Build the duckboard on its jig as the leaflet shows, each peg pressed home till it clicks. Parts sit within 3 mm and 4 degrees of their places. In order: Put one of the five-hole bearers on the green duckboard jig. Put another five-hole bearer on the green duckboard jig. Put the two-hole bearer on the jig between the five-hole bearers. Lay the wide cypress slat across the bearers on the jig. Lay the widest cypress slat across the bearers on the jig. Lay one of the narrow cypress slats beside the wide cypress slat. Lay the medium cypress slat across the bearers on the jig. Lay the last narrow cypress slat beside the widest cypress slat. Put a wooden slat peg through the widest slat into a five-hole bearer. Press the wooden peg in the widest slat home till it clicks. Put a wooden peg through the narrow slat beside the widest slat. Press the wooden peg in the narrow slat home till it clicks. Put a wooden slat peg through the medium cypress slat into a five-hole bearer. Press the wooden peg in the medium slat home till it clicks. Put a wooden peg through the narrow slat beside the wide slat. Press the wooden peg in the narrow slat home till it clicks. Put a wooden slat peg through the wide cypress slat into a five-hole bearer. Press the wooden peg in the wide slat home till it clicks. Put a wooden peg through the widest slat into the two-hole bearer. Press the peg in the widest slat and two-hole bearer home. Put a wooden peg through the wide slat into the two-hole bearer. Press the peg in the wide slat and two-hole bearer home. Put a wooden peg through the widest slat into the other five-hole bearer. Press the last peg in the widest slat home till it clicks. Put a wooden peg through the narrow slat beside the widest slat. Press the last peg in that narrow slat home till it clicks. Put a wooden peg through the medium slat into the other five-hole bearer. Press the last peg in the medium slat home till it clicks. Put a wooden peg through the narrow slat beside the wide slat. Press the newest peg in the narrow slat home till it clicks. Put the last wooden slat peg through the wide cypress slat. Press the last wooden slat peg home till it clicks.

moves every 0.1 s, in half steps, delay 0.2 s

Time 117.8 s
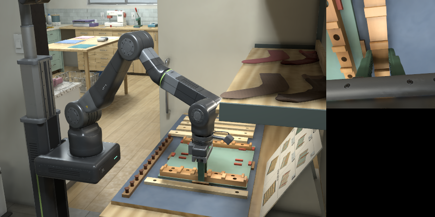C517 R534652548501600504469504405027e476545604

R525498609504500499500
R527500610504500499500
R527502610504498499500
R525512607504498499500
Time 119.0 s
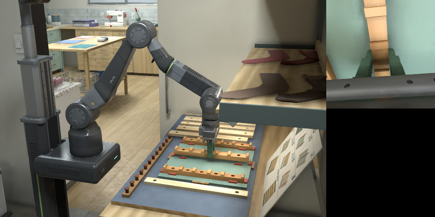C517 R547657599503599510469510405027e480540627

hold
R498502500
R498508500
R496510499
R494506501
R492502501
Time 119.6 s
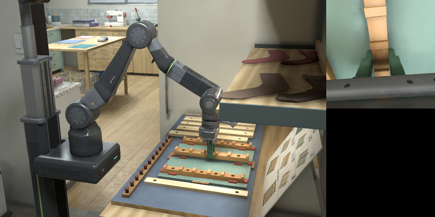C517 R547658599503599510469510405027e481541626

R494500497
R495504495493500503500
R496508497483500505500
R498510500483500505500
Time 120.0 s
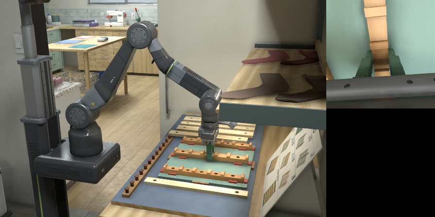C517 R546659599503600509469510405027e481541627

R498504502491500503500
hold
R498498500
hold
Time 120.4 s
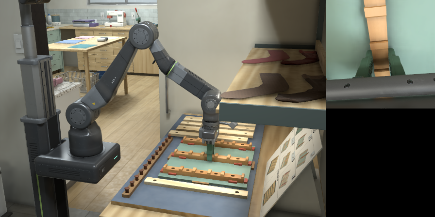C517 R546660599500600500469500405027e482541629

R498500500500500500510
R498500500498500500509
hold
hold
R498490500
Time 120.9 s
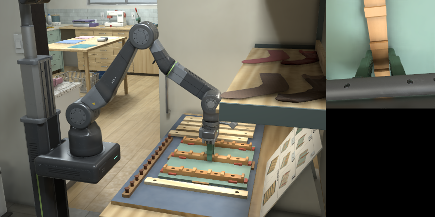C517 R546661599500600500469500405037e482541629

R498474500
R498464502
R499464506
R506474525500500500528
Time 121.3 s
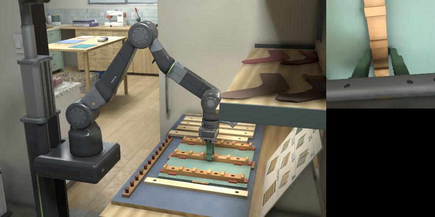C517 R546657598500600500469500405036e480540629

R513488555
R521498582
R526500600
R529498606
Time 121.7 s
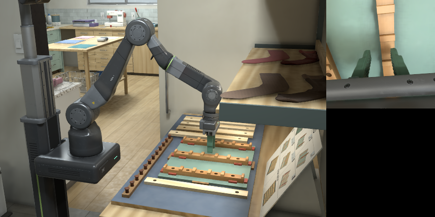C517 R548653607500600500469500405036e480538635

R529498606
R529498606
R529500608
R529500608
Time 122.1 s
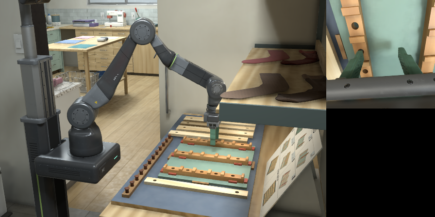C517 R555653629500600499469499405064e482540646

R529498606
R530500604
R527508606
R524512591
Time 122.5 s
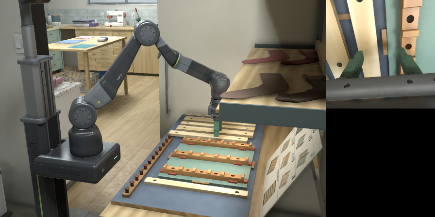C517 R562653653500600499469499405064e485544657

R518514566
R510510538
R502504514
hold
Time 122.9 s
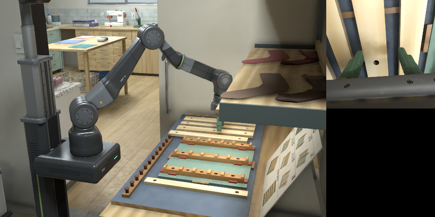C517 R567656670500600499469499405064e489549665

hold
hold
hold
R499498496
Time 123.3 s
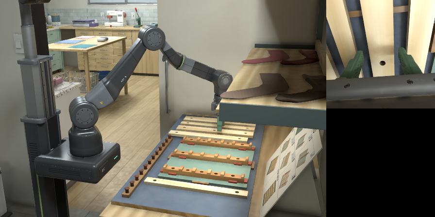C517 R567656671500600500469500405064e489549665

hold
hold
hold
R496512497
R496524497
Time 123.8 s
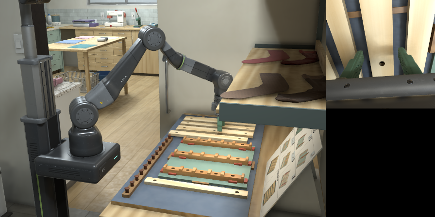C517 R567656671500600500469500405064e489549665

R498526498
R498516500500500500460
R496506499500500500460
R496500499500500498460
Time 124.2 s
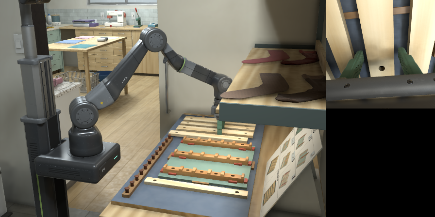C517 R567661671500600500469499405064e491551666

hold
R498498498502500500460
R498498498502500500490
R498496500500500500490
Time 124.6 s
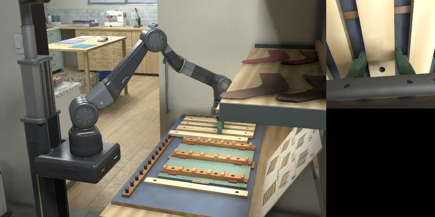C517 R567662671500600500469500405049e490551666

R496484499500500500490
R495468495500496500500
R481454477500482500500
R464450458500468500500
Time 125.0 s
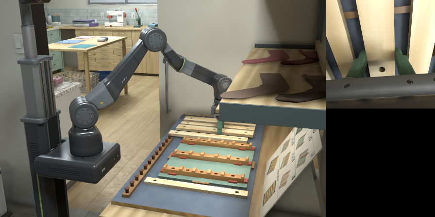C517 R567659671500600500470500405049e489549665

R446464434500450500500
R434484418500438500500
R429496411500432502500
R429498411500430502500
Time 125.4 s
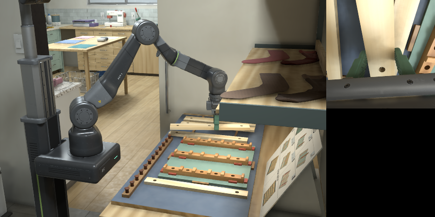C517 R557652658501600500505500400049e480540658

R427498411500430500500
R427496411498430500500
R427496411498430500500
R429498411498430500500
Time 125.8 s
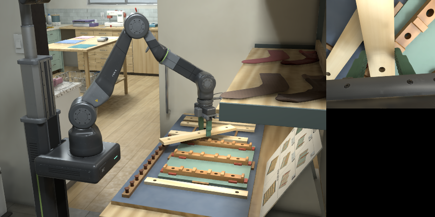C517 R541652639500600500554500416049e471533649

R429500411500430502500
R432498418500434502500
R447498437498448500500
R464498458498464500500
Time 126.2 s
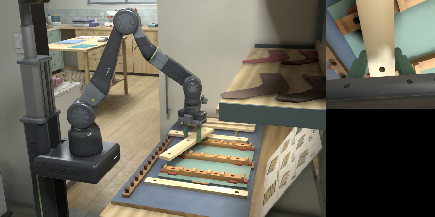C517 R526652620500600501589501454049e464528640

R481498479498482500500
hold
hold
hold
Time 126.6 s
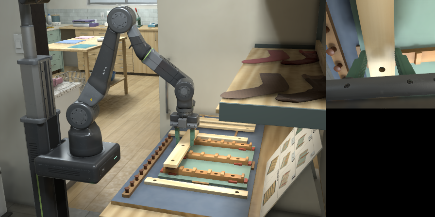C517 R522652614500600500595500469049e461527638

hold
hold
hold
R500500502
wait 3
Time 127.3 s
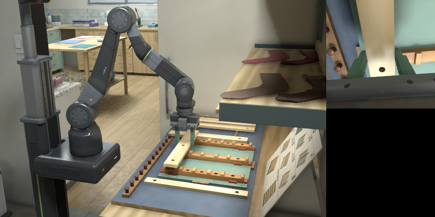C517 R522652614500600500595500469049e461527638

R496504499
R496510499
R498516500
R498518502
R498516502
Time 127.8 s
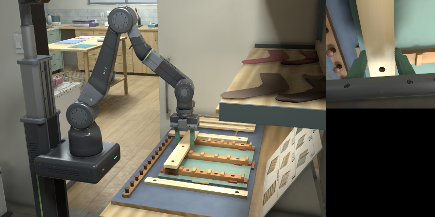C517 R522654614501600500595499469049e463528638

R498510500
R498504500
hold
hold
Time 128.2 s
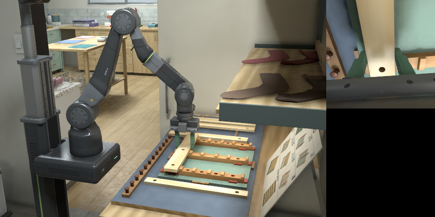C517 R522657614500600500595500469049e465529638

R498500500500500500510
R498500500500500500505
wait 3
R498500500
R498492500
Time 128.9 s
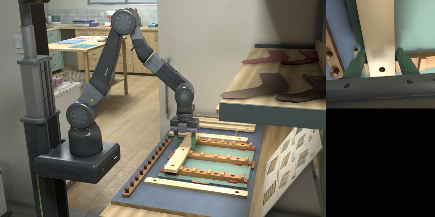C517 R522657614500600500595500469054e465529638

R498480500
R498474500
R498478502
R504486511500504500518
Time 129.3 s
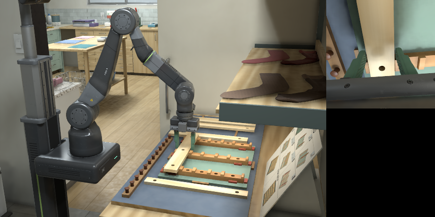C517 R522655614500600500595500469054e463528638

R517492531500514500500
R535498556500528500500
R551500583500542500500
R561500601500550500500
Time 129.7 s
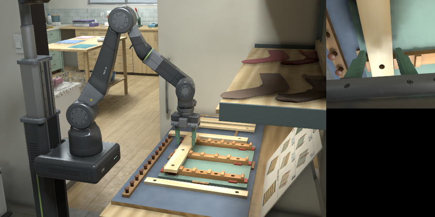C517 R524652619500600500592500462070e463528641

R564498608500552500500
R564498608500554500500
R564498606502554500500
R564498606502554498500
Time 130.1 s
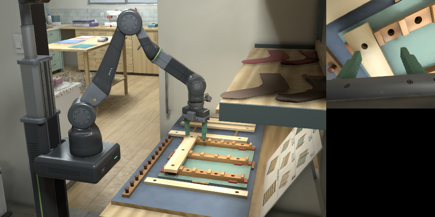C517 R538652640500600499572500431072e471532651

R564498606500554498500
R564498606500554498500
R564500606502554498500
R564500606502554500500
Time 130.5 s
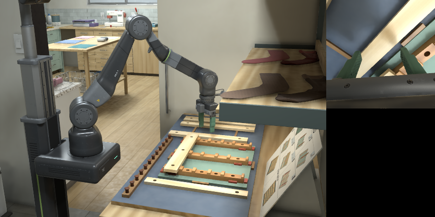C517 R553652663500600499539499408072e479539662

R564500606502554500500
R562504603500554498500
R560512603500552498500
R553518588502544498500
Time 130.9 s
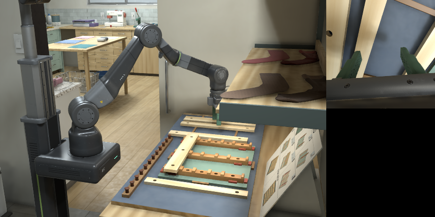C517 R567652687499600500500500400072e488551674

R538516563502532498500
R521508534500520500500
R506502513
hold
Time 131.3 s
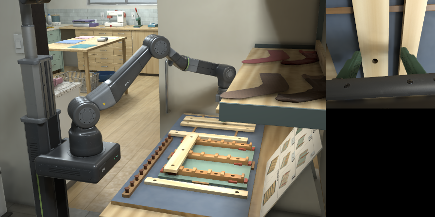C517 R578656704500600500471500404072e495563682

R498498498502500498500
R498498498
hold
R496506497
